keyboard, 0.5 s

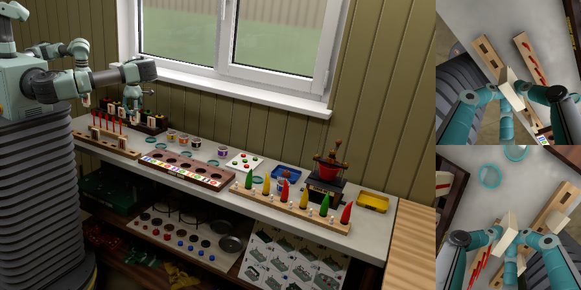R -377 645 1702, 0 100 -1, -51 -1 -86, 7, tips 0 -16 145, 5 7 143, -5 7 142. L -638 590 1770, 0 100 0, 50 0 87, 6, tips 0 16 146, 4 -7 144, -6 -7 143. Base. Camera 809, 3 42 91, 100 -7 0

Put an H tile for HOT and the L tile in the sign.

R> d1 f19 w104 e1 z26 L> a31 f24 w111 z29
